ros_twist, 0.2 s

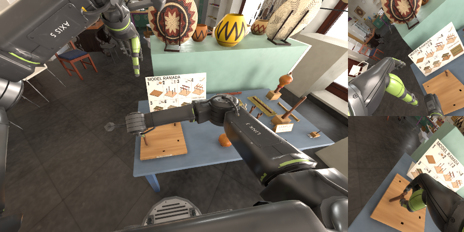R 465 101 915, -2 2 -100, 100 2 -2, 9, tips 15 29 124, 15 62 126, 6 45 63, -10 43 56, -21 40 52. L 532 59 1235, 0 0 -100, -100 0 0, 96, tips 15 12 123, 21 -106 124, 4 -106 125, -13 -107 122, -28 -104 102. Base. Head -8 48. Camera 102 -10 1422, 66 -9 -74, -14 -99 0

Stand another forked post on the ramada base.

right_twist: {linear: {x: 0.000, y: 0.000, z: -0.044}, angular: {x: 0.00, y: 0.00, z: 0.00}}
right_gripper: {position: 0.000}
right_thumb: {thumb_x: 0.000, thumb_y: 0.000, thumb_z: 0.000}
right_index: {index_x: 0.000, index_y: 0.000, index_z: 0.000}
right_middle: {middle_x: 0.000, middle_y: 0.000, middle_z: 0.000}
right_ring: {ring_x: 0.000, ring_y: 0.000, ring_z: 0.000}
right_little: {little_x: 0.000, little_y: 0.000, little_z: 0.000}
left_twist: {linear: {x: 0.000, y: 0.000, z: 0.000}, angular: {x: 0.00, y: 0.00, z: 0.00}}
left_gripper: {position: 0.096}
left_thumb: {thumb_x: 0.000, thumb_y: 0.000, thumb_z: 0.000}
left_index: {index_x: 0.000, index_y: 0.000, index_z: 0.000}
left_middle: {middle_x: 0.000, middle_y: 0.000, middle_z: 0.000}
left_ring: {ring_x: 0.000, ring_y: 0.000, ring_z: 0.000}
left_little: {little_x: 0.000, little_y: 0.000, little_z: 0.000}
cmd_vel: {linear: {x: 0.000, y: 0.000}, angular: {z: 0.00}}
head: {pan: 0.00, tilt: 0.00}
